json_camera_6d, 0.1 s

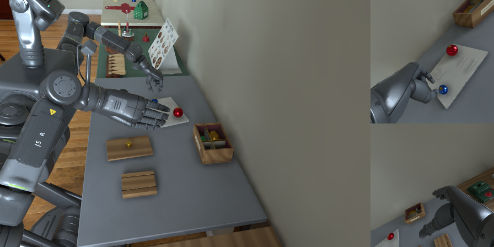R -104 -49 714, 27 1 96, 91 32 -26, 96, tips 15 -12 123, 21 106 124, 4 106 125, -13 107 122, -28 104 102. L -157 -171 1406, -8 81 58, -100 -3 -9, 8, tips 15 -31 124, 15 -63 125, 6 -43 75, -10 -40 66, -21 -39 59. Base. Camera 782, 7 -81 -58
{"right": {"position": [-0.104, -0.049, 0.714], "rotation": [0.310, -0.947, -0.083, 0.911, 0.321, -0.260], "gripper": 0.096, "thumb": [0.015, -0.012, 0.123], "index": [0.021, 0.106, 0.124], "middle": [0.004, 0.106, 0.125], "ring": [-0.013, 0.107, 0.122], "little": [-0.028, 0.104, 0.102]}, "left": {"position": [-0.157, -0.171, 1.406], "rotation": [0.059, 0.583, -0.810, -0.995, -0.027, -0.092], "gripper": 0.008, "thumb": [0.015, -0.031, 0.124], "index": [0.015, -0.063, 0.125], "middle": [0.006, -0.043, 0.075], "ring": [-0.010, -0.040, 0.066], "little": [-0.021, -0.039, 0.059]}, "base": [0.000, 0.000, 0.000]}

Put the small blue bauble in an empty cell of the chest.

{"right": {"position": [-0.104, -0.049, 0.714], "rotation": [0.310, -0.947, -0.083, 0.911, 0.321, -0.261], "gripper": 0.096, "thumb": [0.015, -0.012, 0.123], "index": [0.021, 0.106, 0.124], "middle": [0.004, 0.106, 0.125], "ring": [-0.013, 0.107, 0.122], "little": [-0.028, 0.104, 0.102]}, "left": {"position": [-0.157, -0.156, 1.414], "rotation": [0.058, 0.583, -0.810, -0.995, -0.027, -0.091], "gripper": 0.008, "thumb": [0.015, -0.031, 0.124], "index": [0.015, -0.063, 0.125], "middle": [0.006, -0.043, 0.074], "ring": [-0.010, -0.040, 0.066], "little": [-0.021, -0.039, 0.059]}, "base": [0.000, 0.000, 0.000]}
